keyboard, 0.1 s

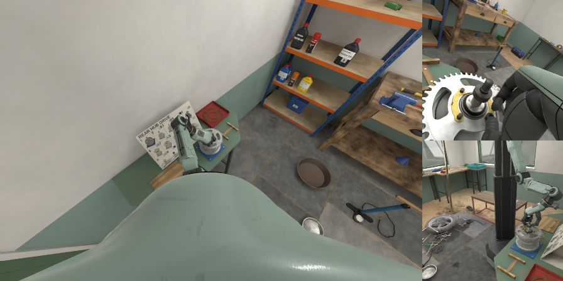R -26 845 519, 11 99 12, 97 -8 -22, 4, tips 22 40 128, 24 74 130, 8 52 86, -13 48 77. Base. Head -3 58. Camera 992, 0 85 53, 100 0 0

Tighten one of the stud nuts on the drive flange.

> d1 f2 q9 x1 middle 0 0 2
